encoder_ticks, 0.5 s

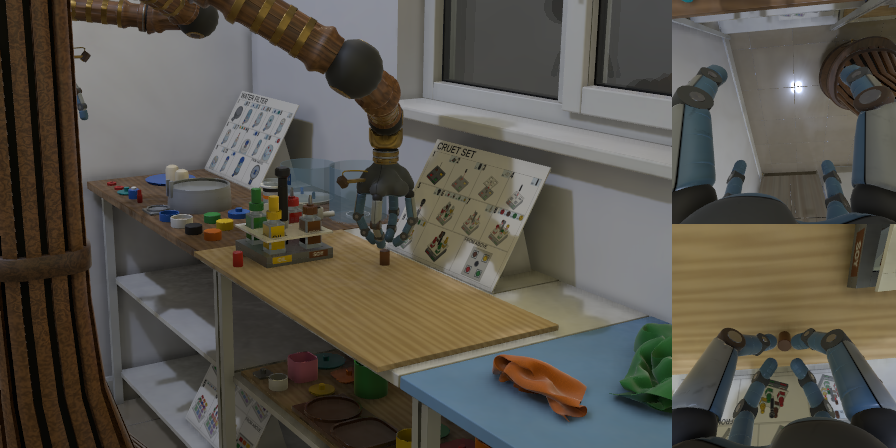R joints 38 60 -107 83 61 -72 14, 668 -155 76, 0 0 -100, 77 64 0, 36, tips 0 -28 178, 28 0 178, 0 28 178, -28 0 178. L joints 21 68 101 130 -66 -96 -21, 111 655 309, 0 0 -100, 66 -75 0, 195, tips 0 110 179, 110 0 179, 0 -110 179, -110 0 179. Torso joints 560. Base. Camera -548 -2062 698, 48 84 -25, 87 -49 0
2481,2735,836,2991,2740,1228,2212,36,0,-28,178,28,0,178,0,28,178,-28,0,178,2283,2820,3193,3532,1296,950,1815,195,0,110,179,110,0,179,0,-110,179,-110,0,179,560,0,0,2048

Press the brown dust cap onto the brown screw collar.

2462,2712,824,2936,2732,1264,2195,37,0,-28,178,28,0,178,0,28,179,-27,0,178,2283,2821,3193,3532,1296,950,1814,195,0,110,179,110,0,179,0,-110,179,-110,0,179,560,0,0,2048
